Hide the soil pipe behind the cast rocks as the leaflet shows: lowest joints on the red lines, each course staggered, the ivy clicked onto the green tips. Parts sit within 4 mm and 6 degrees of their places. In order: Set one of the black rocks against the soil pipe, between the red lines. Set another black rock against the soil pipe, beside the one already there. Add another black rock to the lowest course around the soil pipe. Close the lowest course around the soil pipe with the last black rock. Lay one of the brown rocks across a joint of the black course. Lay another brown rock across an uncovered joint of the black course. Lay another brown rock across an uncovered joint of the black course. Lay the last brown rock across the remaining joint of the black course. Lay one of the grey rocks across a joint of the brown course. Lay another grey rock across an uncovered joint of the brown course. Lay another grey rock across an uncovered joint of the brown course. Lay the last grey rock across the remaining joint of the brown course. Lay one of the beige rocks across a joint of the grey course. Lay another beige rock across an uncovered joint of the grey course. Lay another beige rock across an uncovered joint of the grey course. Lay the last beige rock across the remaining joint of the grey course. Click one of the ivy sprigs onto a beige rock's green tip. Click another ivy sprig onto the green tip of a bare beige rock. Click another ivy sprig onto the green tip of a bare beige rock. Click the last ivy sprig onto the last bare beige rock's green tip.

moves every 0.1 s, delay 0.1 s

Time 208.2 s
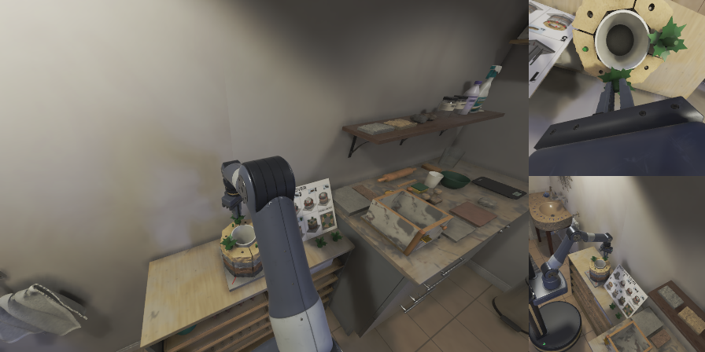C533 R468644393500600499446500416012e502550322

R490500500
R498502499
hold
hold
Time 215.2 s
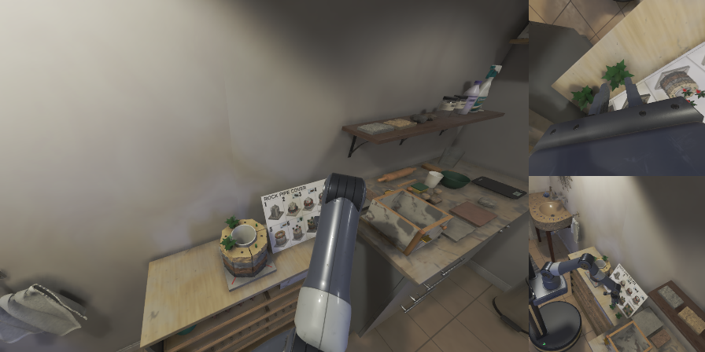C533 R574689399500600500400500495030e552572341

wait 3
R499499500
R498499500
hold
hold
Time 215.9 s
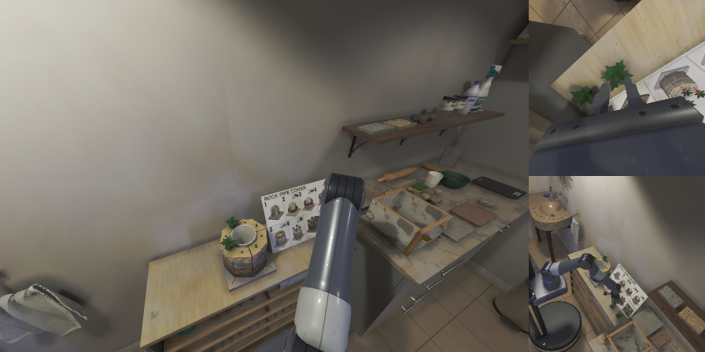C533 R573689400500600500400500495030e551572341

R500499499
R500500499
R500505499
R501510499
R501514499
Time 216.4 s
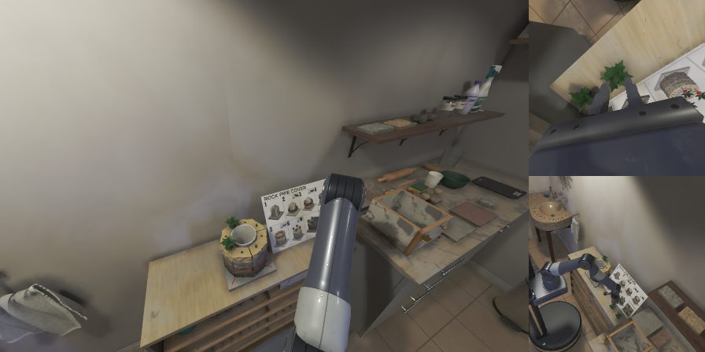C533 R573690400500600500400500495030e552572342

R500516499
R499512499
R499506499
R500502499
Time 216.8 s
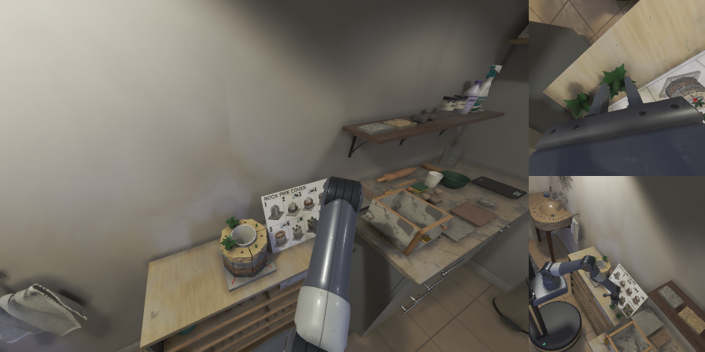C533 R573696399500600500400500495030e552576344

hold
hold
hold
R500499500500500500470
hold
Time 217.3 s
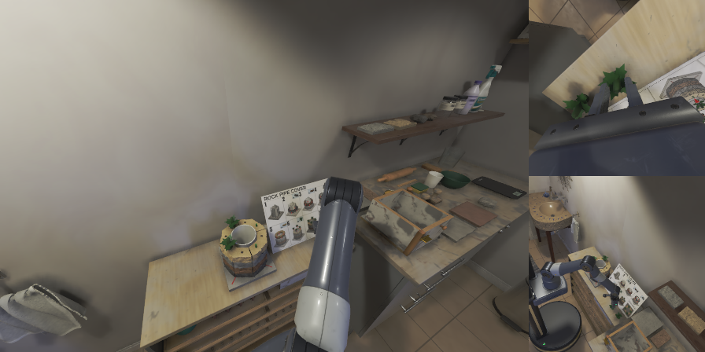C533 R573697399500600500400500495030e553577344

hold
hold
hold
hold
R499495499
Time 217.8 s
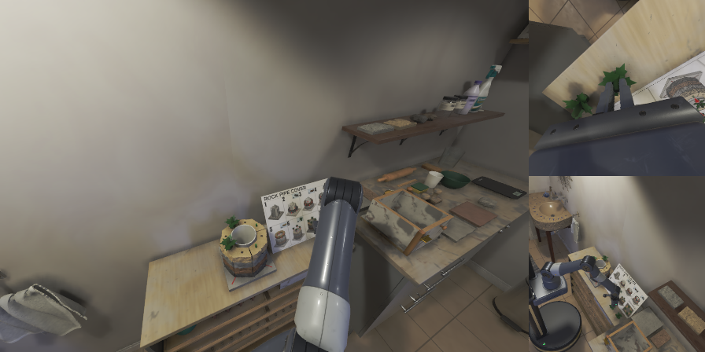C533 R573697399500600500400500495012e553577344

R499486499
R499471498501501500500
R497454497500503500500
R489444494500509500500
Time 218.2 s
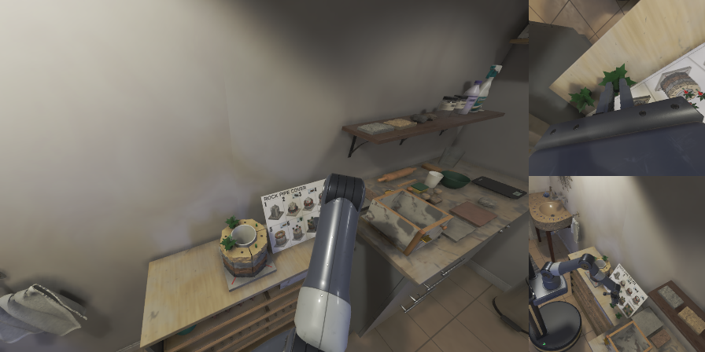C533 R573688399500600500400500496012e552572342

R477442491500518501500
R467446486500526501500
R459449483499531501500
R455454481499533501500
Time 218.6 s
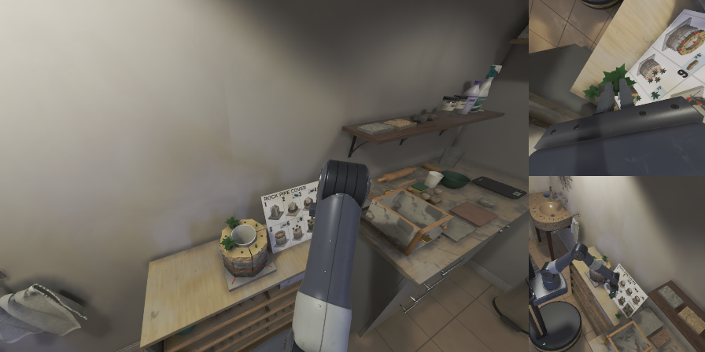C533 R562663395500600501403500526012e543556330

R452456481500534501500
R449464479500536501500
R445476477499540501500
R440486476499543501500
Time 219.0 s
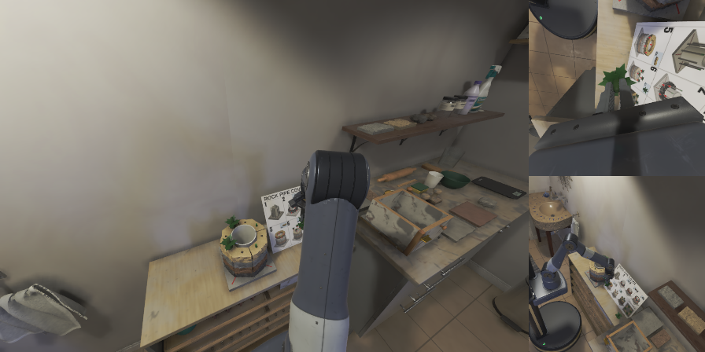C533 R541646386500600500430500572012e532544316

R440495476500543501500
R439499475500540501500
R439500475500533501500
R442500476500522501500
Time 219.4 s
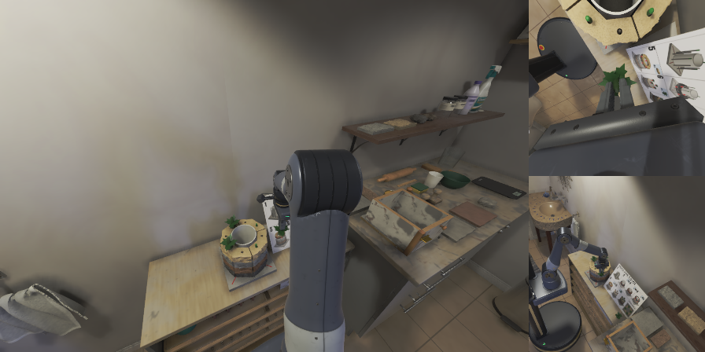C533 R514644376501600500484500599012e522538306

R445500478500511501500
R456500483500504501500
R471500489
R485501494
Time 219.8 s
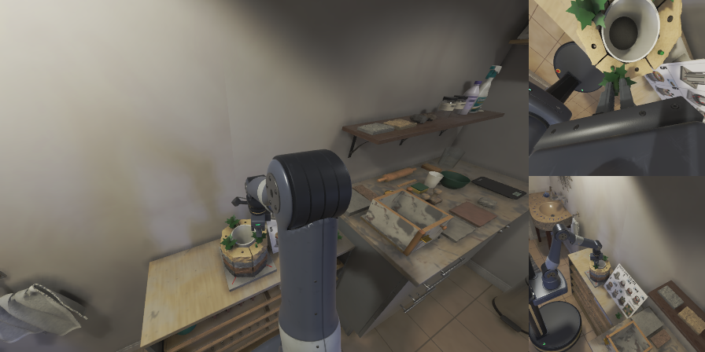C533 R493644367501600501500499600012e515536301

hold
R499502499
hold
hold
